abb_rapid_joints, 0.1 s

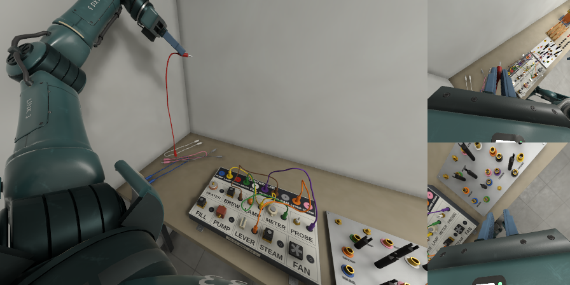R joints 115 61 -111 139 -97 84 -79, 350 -229 187, 24 -10 -97, -40 -92 -1, 22. L joints 153 65 -120 53 -52 96 -42, 463 510 520, 56 -43 -71, -61 -79 0, 11. Torso joints 440. Base. Head 40 34. Camera 97 57 536, 63 53 -56, 64 -76 0
T_ROB_R: MoveAbsJ [115.0,60.7,-111.5,138.9,-96.6,83.8,-79.2], vmax, fine, tool0;
T_ROB_R: g_MoveTo 21.7;
T_ROB_L: MoveAbsJ [152.5,65.2,-120.2,52.7,-52.3,96.4,-42.5], vmax, fine, tool0;
T_ROB_L: g_MoveTo 10.7;
Set_torso [439.8];
Set_base [0.0,0.0,0.0];
Set_head [40.1,34.4];

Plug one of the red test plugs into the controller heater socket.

T_ROB_L: g_MoveTo 0.0;
Set_base [0.0,0.1,0.0];
